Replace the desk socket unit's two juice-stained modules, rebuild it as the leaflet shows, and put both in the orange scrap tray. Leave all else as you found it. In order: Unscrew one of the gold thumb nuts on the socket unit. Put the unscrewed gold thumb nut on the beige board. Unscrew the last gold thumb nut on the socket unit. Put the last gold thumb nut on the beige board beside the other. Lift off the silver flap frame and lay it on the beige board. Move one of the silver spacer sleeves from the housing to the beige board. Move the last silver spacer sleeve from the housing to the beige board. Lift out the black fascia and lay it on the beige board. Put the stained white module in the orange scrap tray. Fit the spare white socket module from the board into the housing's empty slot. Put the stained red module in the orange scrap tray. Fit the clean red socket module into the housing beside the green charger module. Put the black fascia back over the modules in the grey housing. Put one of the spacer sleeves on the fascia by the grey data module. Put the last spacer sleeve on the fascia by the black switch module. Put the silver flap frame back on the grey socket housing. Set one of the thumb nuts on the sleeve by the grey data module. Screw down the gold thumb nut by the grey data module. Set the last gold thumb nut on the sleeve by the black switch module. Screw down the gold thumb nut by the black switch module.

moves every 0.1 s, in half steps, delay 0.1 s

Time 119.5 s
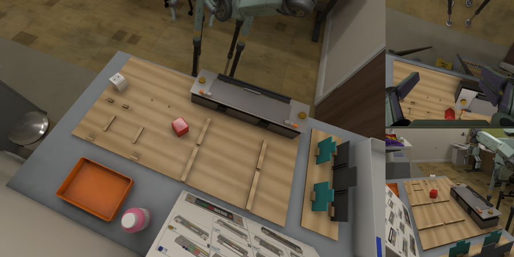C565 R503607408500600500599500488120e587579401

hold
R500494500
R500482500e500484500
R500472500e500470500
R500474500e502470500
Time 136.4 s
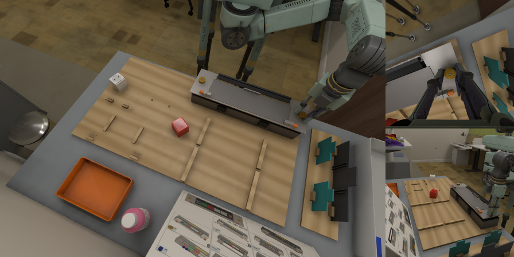C565 R598628325500600500576500435027e629586408

hold
hold
hold
R498500501500544500500
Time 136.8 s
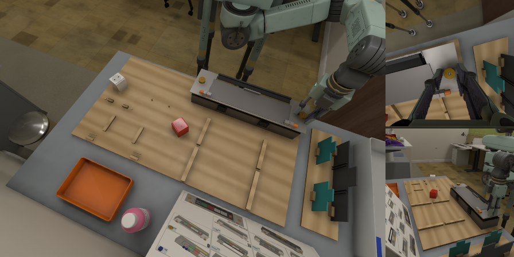C565 R598628325500600500579500439032e629587408

R500500500500586500500
R500500500500606500500e506516493
R500500500500608500500
R501500502500608500500e501504497
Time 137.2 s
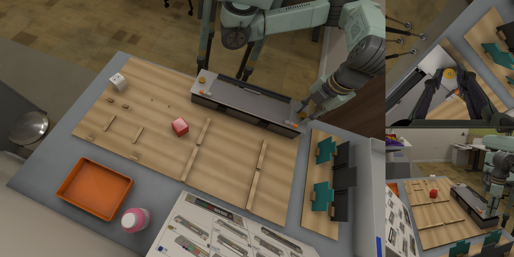C565 R598628325500600500532500405032e630590406

R500502500500608500500e500502500
R500500500499608498500e498496501
R500500500500606500500e499500498
R500498500500610500500e498496501
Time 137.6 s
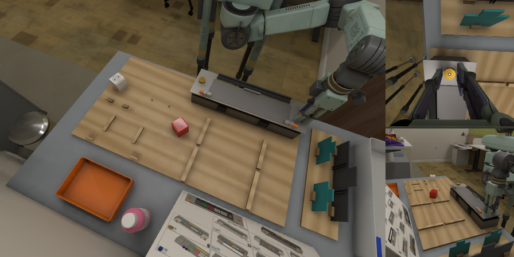C565 R598628325500600500456500410032e631591406

R500500500500608500500e499500498
R500500500500606500500e500498500
R500500500500608500500e502504499
R500500500500606500500e500500500
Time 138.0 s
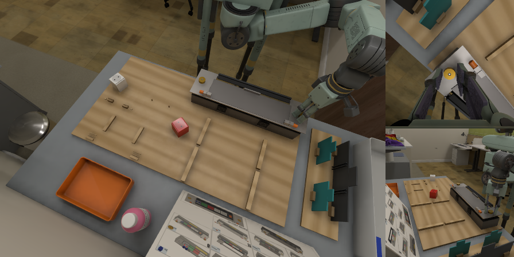C565 R598628325500600500406500467032e631591406

R500500500500608500500e500502500
R500500500500606500500e499496503
R500500500500608500500e500500500
R500500500500608500500e501498502
